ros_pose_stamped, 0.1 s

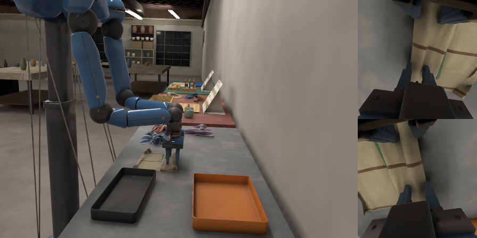R 437 -84 826, 0 0 -100, 100 0 0, 33. L 437 30 827, 0 1 -100, -100 0 0, 28. Base. Camera 523 -1439 1342, -4 97 -22, 100 5 4
right_pose: {position: {x: 0.4369, y: -0.0835, z: 0.8264}, orientation: {x: -0.708, y: -0.706, z: 0.001, w: 0.002}}
right_gripper: {position: 0.0332}
left_pose: {position: {x: 0.4367, y: 0.0300, z: 0.8266}, orientation: {x: -0.706, y: 0.708, z: 0.003, w: 0.002}}
left_gripper: {position: 0.0278}
base: {forward: 0.0000, left: 0.0000, turn_left: 0.000}

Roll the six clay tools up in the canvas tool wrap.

right_pose: {position: {x: 0.4348, y: -0.0836, z: 0.8261}, orientation: {x: -0.708, y: -0.706, z: 0.001, w: 0.002}}
right_gripper: {position: 0.0262}
left_pose: {position: {x: 0.4337, y: 0.0304, z: 0.8263}, orientation: {x: -0.706, y: 0.708, z: 0.003, w: 0.002}}
left_gripper: {position: 0.0208}
base: {forward: 0.0000, left: 0.0002, turn_left: 0.000}
